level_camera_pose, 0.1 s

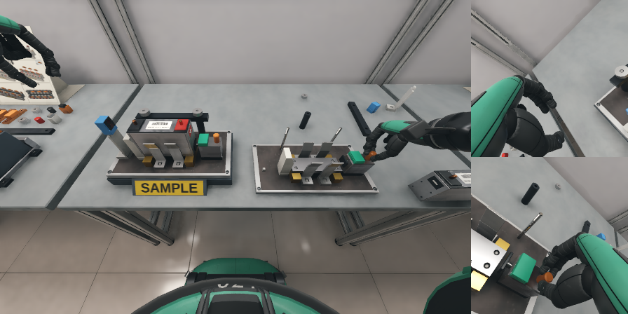R 381 338 277, 3 100 2, 1 -2 100, 7, tips 16 33 124, 24 55 125, 7 56 125, -10 43 56, -22 42 51. L -436 163 360, 0 100 0, -17 0 -98, 36, tips 15 -21 124, 24 -72 125, 7 -72 126, -10 -40 66, -22 -39 59. Base. Head 0 45. Camera 438, 0 79 62, 100 0 0
R595584319503600502501498600007t500500500i500500500m500500500r500500500l500500500 L391541340500600500483500402036t500500500i500500500m500500500r500500500l500500500 B500500500 E500500

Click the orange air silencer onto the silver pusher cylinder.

R595585319503600501501499600000t500504499i499498500m500498499 L391541340500600500483500402037m500499500l501500499
